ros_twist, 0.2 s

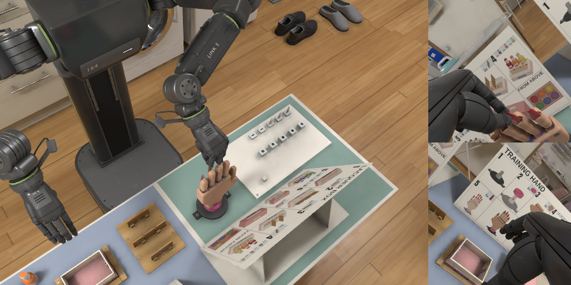R 480 -340 1045, 0 0 -100, 100 0 0, 81, tips 13 -10 103, 18 89 104, 3 90 105, -11 90 102, -24 88 86. L 580 8 1060, 13 1 -99, -99 -6 -13, 0, tips 13 -33 105, 15 -43 106, 5 -37 57, -8 -34 51, -18 -34 46. Base. Camera 921 -295 1880, -39 36 -85, 62 78 4

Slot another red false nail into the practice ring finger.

right_twist: {linear: {x: 0.000, y: 0.000, z: 0.000}, angular: {x: 0.00, y: 0.00, z: 0.00}}
right_gripper: {position: 0.081}
right_thumb: {thumb_x: 0.000, thumb_y: 0.000, thumb_z: 0.000}
right_index: {index_x: 0.000, index_y: 0.000, index_z: 0.000}
right_middle: {middle_x: 0.000, middle_y: 0.000, middle_z: 0.000}
right_ring: {ring_x: 0.000, ring_y: 0.000, ring_z: 0.000}
right_little: {little_x: 0.000, little_y: 0.000, little_z: 0.000}
left_twist: {linear: {x: 0.015, y: 0.002, z: -0.001}, angular: {x: 0.00, y: 0.12, z: 0.03}}
left_gripper: {position: 0.000}
left_thumb: {thumb_x: 0.000, thumb_y: 0.000, thumb_z: 0.000}
left_index: {index_x: 0.000, index_y: 0.000, index_z: 0.000}
left_middle: {middle_x: 0.000, middle_y: 0.000, middle_z: 0.000}
left_ring: {ring_x: 0.000, ring_y: 0.000, ring_z: 0.000}
left_little: {little_x: 0.000, little_y: 0.000, little_z: 0.000}
cmd_vel: {linear: {x: 0.000, y: 0.000}, angular: {z: 0.00}}
